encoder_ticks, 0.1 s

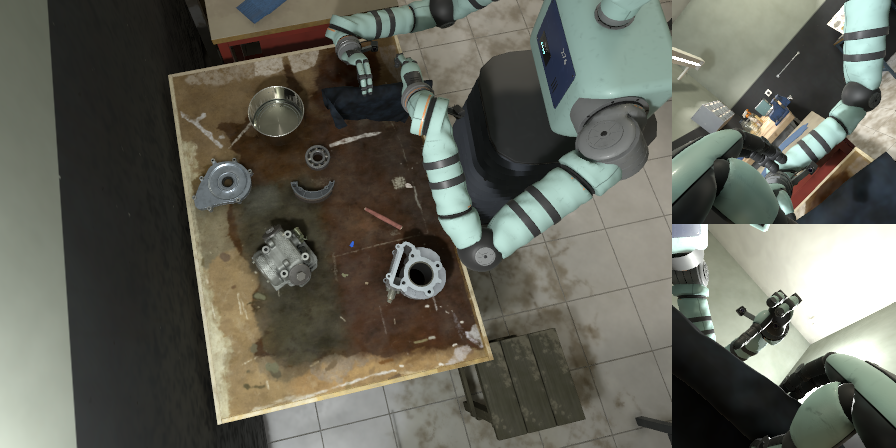R joints 40 17 -8 73 154 -96 -53, 498 -39 180, -11 92 -37, -5 37 93, 43, tips 13 11 105, 18 65 105, 4 67 106. L joints 59 43 -36 120 101 -69 11, 416 -15 248, 5 -37 -93, -11 92 -37, 72, tips 12 3 104, 18 -81 105, 3 -81 105. Torso joints 209. Base. Camera 633 538 1145, -3 -26 -97, -100 10 1
2503,2240,1957,2881,3797,953,1442,43,13,11,105,18,65,105,4,67,106,2724,2532,1637,3417,3200,1260,2171,72,12,3,104,18,-81,105,3,-81,105,209,0,0,2048

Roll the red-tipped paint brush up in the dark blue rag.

2503,2240,1957,2880,3798,953,1442,27,15,39,98,17,48,101,4,56,103,2713,2519,1626,3410,3179,1267,2161,68,12,0,105,18,-78,106,3,-80,105,209,0,0,2048
